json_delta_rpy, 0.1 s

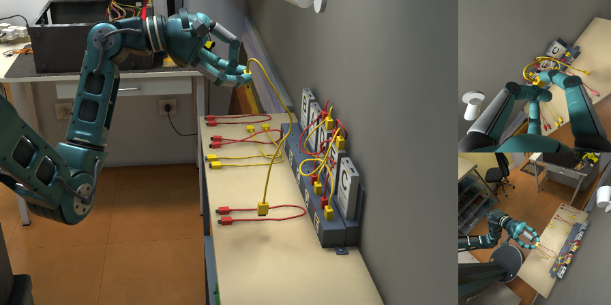R 376 -418 336, -2 -87 -50, 1 50 -87, 21, tips 0 22 125, 16 9 152, -14 8 150. Base. Camera -569 -280 688, 87 -10 -48, -12 -99 0

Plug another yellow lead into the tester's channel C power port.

{"arm": {"grip": 0.05}}
